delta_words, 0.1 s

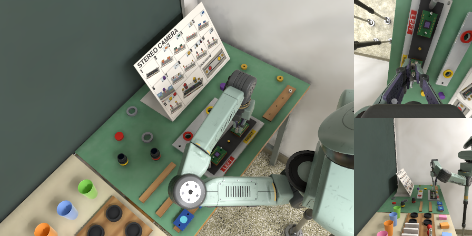R 106 1063 635, 0 100 1, -89 0 45, 11. Base. Camera 2007, -10 84 54, 99 11 0

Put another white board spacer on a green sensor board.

R left 38 down 1 near 30 cw 6 close 4 B500500500
